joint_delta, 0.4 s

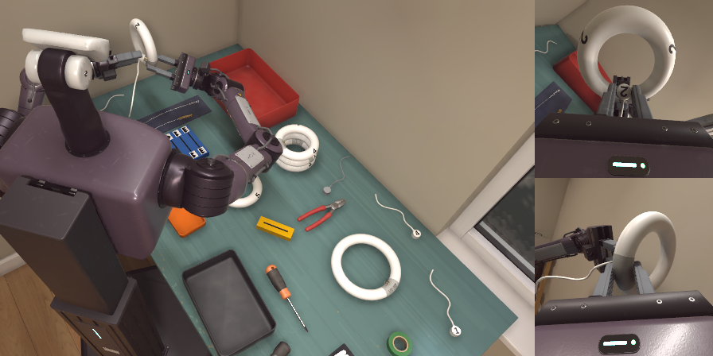R joints 57 16 -66 59 -22 69 -154, 557 111 264, -22 90 37, 91 6 41, 29. L joints 5 23 15 119 -60 -5 -77, 546 154 281, 69 -72 -6, -34 -40 85, 24. Torso joints 693. Base. Camera -386 -398 1134, 58 7 -81, 23 -97 8

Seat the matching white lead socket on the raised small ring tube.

R500500500500500501500471 L500492484501511488491494 B500500500
